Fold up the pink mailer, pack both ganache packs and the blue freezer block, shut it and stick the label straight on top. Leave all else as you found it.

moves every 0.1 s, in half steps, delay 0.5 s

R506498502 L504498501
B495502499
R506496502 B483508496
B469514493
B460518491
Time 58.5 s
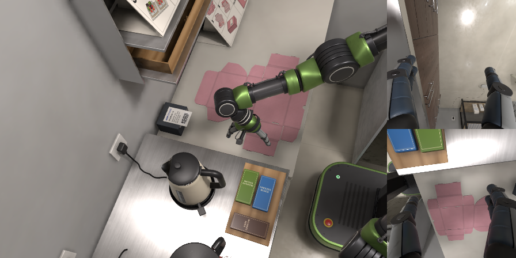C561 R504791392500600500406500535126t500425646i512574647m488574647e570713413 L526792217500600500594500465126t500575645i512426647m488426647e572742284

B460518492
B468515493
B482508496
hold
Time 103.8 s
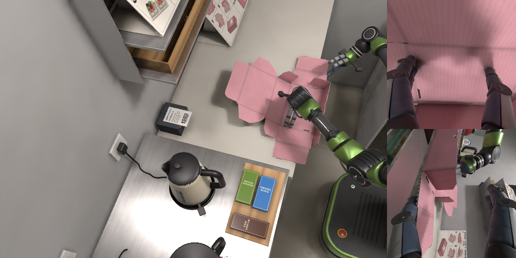C561 R597828486417501444510402483126t500424645i512574647m488574647e664798431 L556844447491600503538501593126t500575646i512426647m488426646e599784355

R483466450507494500500
R480476445504498499500t500505502
R481484447
R486492461502500499500t500506502
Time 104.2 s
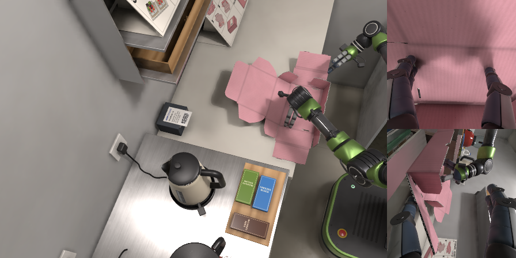C561 R597820481423505437516405473126t500422644i512574647m488574647e664799427 L556844447491600503538501593126t500575646i512426647m488426646e599784355

R494496482
R503502510498500501500 Lm500493497
R512508533t500506503
R518516549495500504500
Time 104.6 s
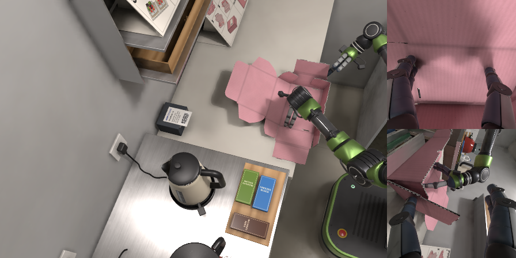C561 R594815472424509435516406469126t500423645i512574647m488574647e665800420 L556844447491600503538501593126t500575646i512426647m488426646e599784355

R520526555492502503500
R514536554487506499500 Lt500500499m500493498
R510542547485512496500
R505530531488510497500t500499500
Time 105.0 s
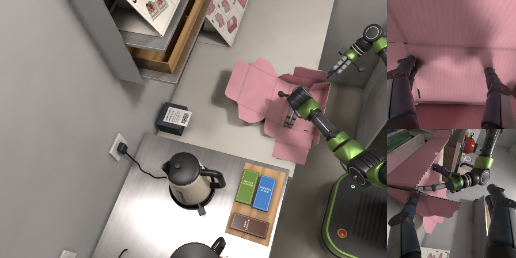C561 R594815472424509436516406468126t500426646i512574647m488574647e665799421 L556844446491600503538501592126t500575646i512426647m488426646e599784355

Rt500497499 Lt500501500
R500504500499502498500 Lm500494497
R499500498t500497499
Rt500498499 Lt500501500
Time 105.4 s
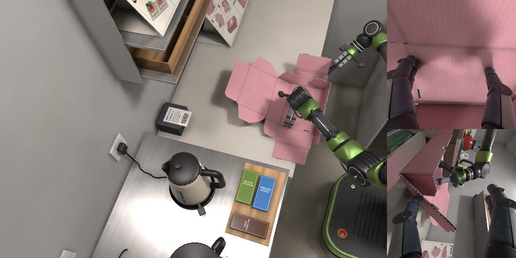C561 R597821482422504437515405474126t500429647i512574647m488574647e664798428 L556844447491600503538501592126t500574645i512426646m488425647e599783355

hold
hold
R534472520t500508500i500491500m500492500
R567444540498506497500t500512500i500488500m500488500 Lm500494497
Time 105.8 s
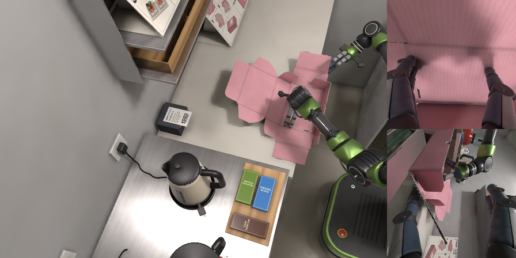C561 R597823484420503439514404477126t500426646i512574647m488574647e664798430 L556844446491600503538501592126t500575645i512426647m488426647e599783355

R573422549485532489500m500489500 Lt500501500
R550416535470562480500t500510499i500491499m500490499 L505518489
R506414508454580474500t500502500i500500499m500499500 L506474491
R468414484443582472500t500511501i500492501m500492501 L509424489498502501500
R439438453430574472500t500504500i500496500m500496500 L510380490505508511500m500496498
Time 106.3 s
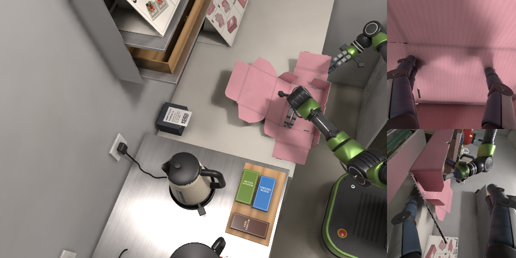C561 R600820486420504440514404477124t500429646i512569648m488569647e665798431 L556844446491600503538501592126t500575645i512426647m488426647e599783355

R425466428422566471500m500496500 L515366484513518525500m500503501
R418494411416560467500t500502500 L526382468523534548500t500499500m500505502
R415508404417556461500t500514500i500490500m500490500 L535400450528546569500
R411518402418554456500t500503500i500498500m500498500 L546422424526556583500
